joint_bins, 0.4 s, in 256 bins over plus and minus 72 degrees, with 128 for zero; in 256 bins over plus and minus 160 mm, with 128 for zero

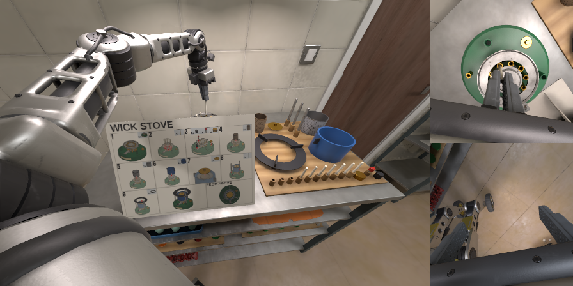R joints 139 103 -116 134 -81 113 -145, 250 -379 213, 0 0 -100, 0 -100 0, 110. L joints 107 42 -113 46 -71 81 -12, 598 413 217, 17 -4 -98, -22 -97 0, 6. Torso joints 458. Base. Head 33 41. Camera 111 46 479, 63 41 -66, 54 -84 0

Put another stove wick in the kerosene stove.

128 128 128 128 128 128 128 255 126 129 128 129 128 126 129 13 128 128 128 128 128 128
